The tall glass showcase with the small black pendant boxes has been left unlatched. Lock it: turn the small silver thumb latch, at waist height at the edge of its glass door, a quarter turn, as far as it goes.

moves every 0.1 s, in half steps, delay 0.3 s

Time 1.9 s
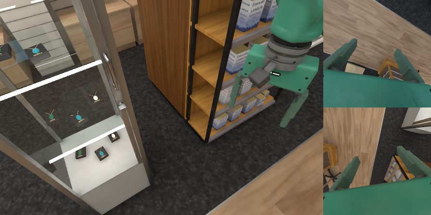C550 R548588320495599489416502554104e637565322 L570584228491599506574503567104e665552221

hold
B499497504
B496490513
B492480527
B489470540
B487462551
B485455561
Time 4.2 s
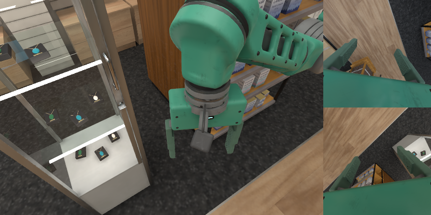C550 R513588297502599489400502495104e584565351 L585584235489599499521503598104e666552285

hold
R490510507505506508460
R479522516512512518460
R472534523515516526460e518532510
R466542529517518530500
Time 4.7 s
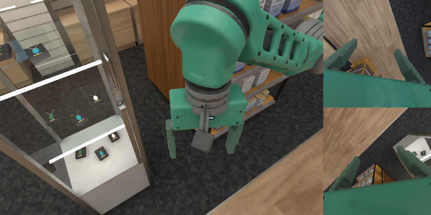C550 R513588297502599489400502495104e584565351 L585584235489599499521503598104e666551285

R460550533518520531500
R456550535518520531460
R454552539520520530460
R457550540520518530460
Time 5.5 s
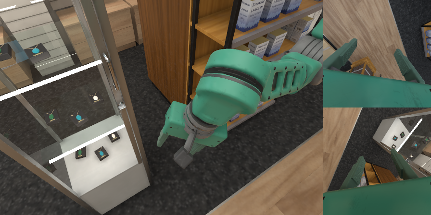C550 R499605309466593515408464514065e591578354 L585584235489599499521503598104e666552285

R457542544518518531500
R458542546518518531500
R458540549518520531500
R458538549518520529500
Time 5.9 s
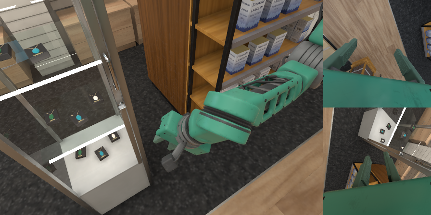C550 R490614318451581532420443520031e593583356 L585584235489599499521503598104e666552285

R459534550518518529500
R458532553520518530500
R459530555518520531500
R459528555518520531500
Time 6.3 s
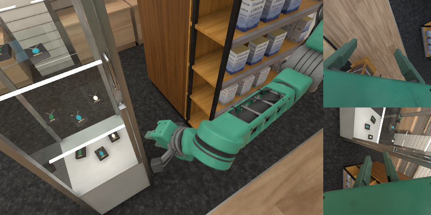C550 R481623327441564549437425522031e592586356 L585584235489599499521503598104e666552285

R460524557518520531500
R461520558520518530500
R463514560518518529500
R464510562517520530500
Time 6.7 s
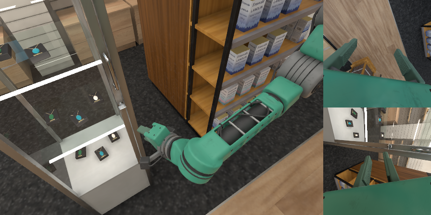C550 R473629338437544564457411519031e588589353 L585584235489599499521503598104e666552285

R466504558517520530500
R472500552518518529500
R478498543516516525500
R486496533511512521500
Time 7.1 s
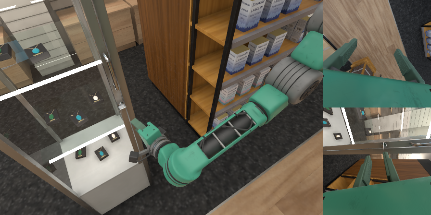C550 R464632352441519578482402510031e577590347 L585584235489599499521503598104e666552285

R493496519506508513500
hold
R500500500
hold
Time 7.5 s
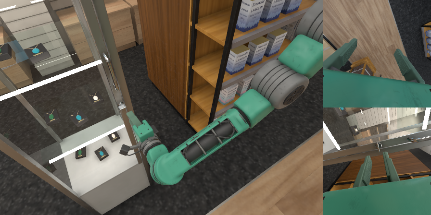C550 R460632360447502585498400501031e569588344 L585584235489599499521503598104e666552285

hold
R489500512502500499490
R477500524
R470498534
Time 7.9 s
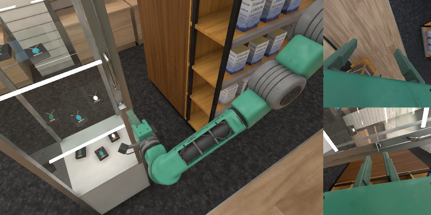C550 R460632360448500586500400500031e568588344 L585584235489599499521503598104e666552285

R467496538
R472500535
R479500530
R485500521
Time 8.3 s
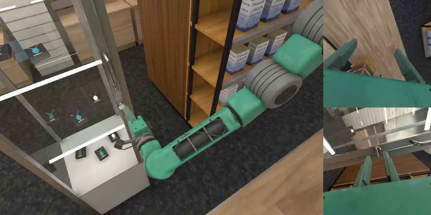C550 R455631365448500586500400499029e565587344 L585584235489599499521503598104e666552285

R493500514
R496500505
R498500501
hold
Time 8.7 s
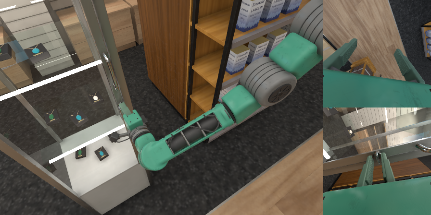C550 R451631371448500586500400500021e562587345 L585584235489599499521503598104e666552285

R500500500500500500479
hold
hold
hold
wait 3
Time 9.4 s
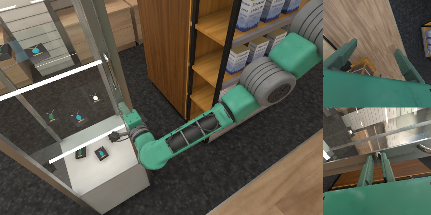C550 R451631372448500585500400500021e562587346 L585584235489599499521503598104e666552285

hold
R500504500502500496500
R500504500516500473500
R500504500532500446500
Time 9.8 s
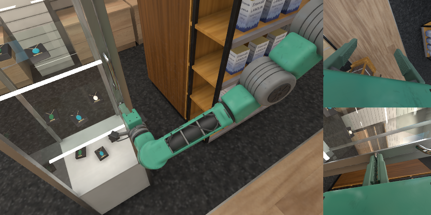C550 R451631372448500586500400500005e562586346 L585584235489599499521503598104e666552285

R500504500547500422500
R500502500556500406500
R500502500560500402500
R500502500560500402500
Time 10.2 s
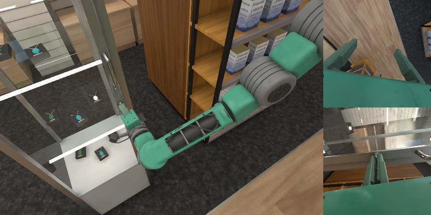C550 R451631372448500585476404485005e562586345 L585584235489599499521503598104e666552285

R500502500556500409500
R500502500547500422500
R500502500536498441500
R500502500525498458500
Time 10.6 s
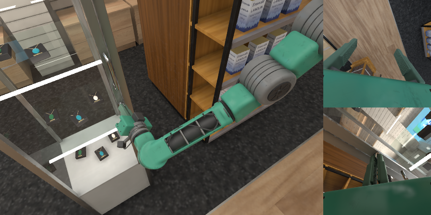C550 R451631372448500586429444457005e561585345 L585584235489599499521503598104e666552285

R500502500518500472500
R500502500511500481500
R500502500507498488500
hold
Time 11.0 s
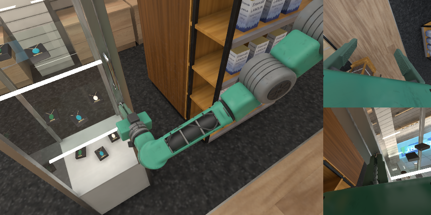C550 R451631372448500585415492448005e560583345 L585584235489599499521503598104e666552285

R500500500500500500500
hold
hold
hold
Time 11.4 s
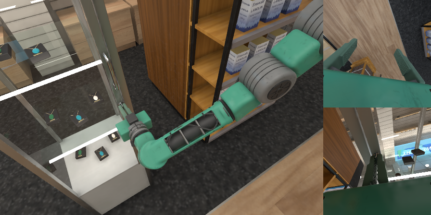C550 R451631372448500585415501448005e560583345 L585584235489599499521503598104e666552285

hold
R500500500502500499515
hold
hold
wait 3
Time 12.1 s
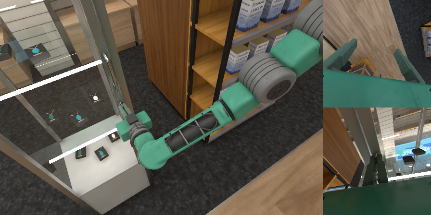C550 R451631372448500586414500448005e560583345 L585584235489599499521503598104e666552285

R500500500500500500540
R506500491500500500540
R514500477500500500540
R527500454500500500540
